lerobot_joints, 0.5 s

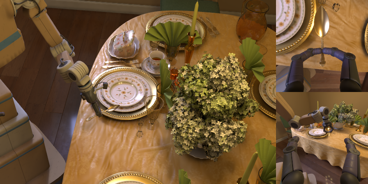R joints -10 20 -8 132 -58 -4 124, 272 -25 242, 31 95 -7, 95 -31 -2, 126, tips 0 -74 146, 0 74 147. L joints 22 16 -23 100 35 -99 142, 473 320 90, 37 17 -92, 86 -44 26, 0, tips 0 9 129, 0 -7 130. Torso joints 519. Camera 1383 -291 1396, -51 46 -73, 65 76 3
{"right_j1.pos": -10.3, "right_j2.pos": 19.8, "right_j3.pos": -7.8, "right_j4.pos": 132.2, "right_j5.pos": -57.7, "right_j6.pos": -3.5, "right_j7.pos": 123.6, "right_grip.pos": 100, "right_thumb_x.pos": 0.0, "right_thumb_y.pos": -74.4, "right_thumb_z.pos": 146.1, "right_index_x.pos": 0.0, "right_index_y.pos": 73.6, "right_index_z.pos": 146.7, "left_j1.pos": 21.9, "left_j2.pos": 15.5, "left_j3.pos": -23.4, "left_j4.pos": 100.3, "left_j5.pos": 35.4, "left_j6.pos": -98.7, "left_j7.pos": 142.4, "left_grip.pos": 0, "left_thumb_x.pos": 0.0, "left_thumb_y.pos": 9.4, "left_thumb_z.pos": 129.4, "left_index_x.pos": 0.0, "left_index_y.pos": -6.8, "left_index_z.pos": 129.9, "t1.pos": 518.9}

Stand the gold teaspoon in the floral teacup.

{"right_j1.pos": -10.2, "right_j2.pos": 19.7, "right_j3.pos": -7.9, "right_j4.pos": 132.1, "right_j5.pos": -57.7, "right_j6.pos": -3.6, "right_j7.pos": 123.6, "right_grip.pos": 100, "right_thumb_x.pos": 0.0, "right_thumb_y.pos": -74.4, "right_thumb_z.pos": 146.1, "right_index_x.pos": 0.0, "right_index_y.pos": 73.6, "right_index_z.pos": 146.8, "left_j1.pos": 9.6, "left_j2.pos": 14.3, "left_j3.pos": -4.6, "left_j4.pos": 115.2, "left_j5.pos": 45.4, "left_j6.pos": -95.5, "left_j7.pos": 137.3, "left_grip.pos": 0, "left_thumb_x.pos": 0.0, "left_thumb_y.pos": 7.2, "left_thumb_z.pos": 128.1, "left_index_x.pos": 0.0, "left_index_y.pos": -2.8, "left_index_z.pos": 127.6, "t1.pos": 518.9}
